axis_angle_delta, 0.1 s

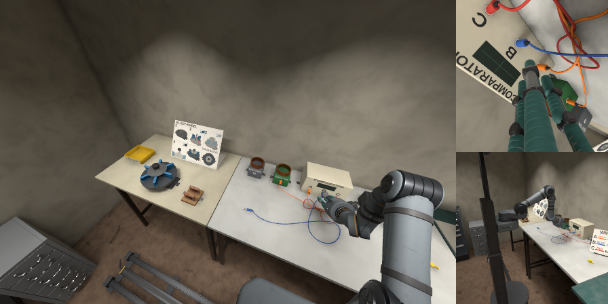R 672 -111 103, 80 14 -58, -57 -10 -82, 27. Base. Camera 18 200 843, 71 29 -64, 37 -93 0

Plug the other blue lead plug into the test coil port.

position: -1.1 3.3 0.1; rotation: 0.05 0.02 1.00 10.0
base: 0.0 0.0 0.0
